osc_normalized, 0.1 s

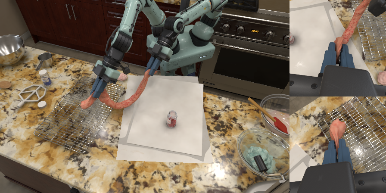R 374 -672 178, 25 -64 -72, -93 -37 0, 7. L 343 -423 179, 35 -66 -66, -88 -47 0, 12. Camera 972 -718 776, -62 27 -74, 40 92 -1

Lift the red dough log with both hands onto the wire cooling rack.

[-0.073, -0.095, 0.001, -0.012, -0.010, -0.014, 0.85, -0.084, -0.100, 0.001, -0.027, -0.011, -0.035, 0.78]
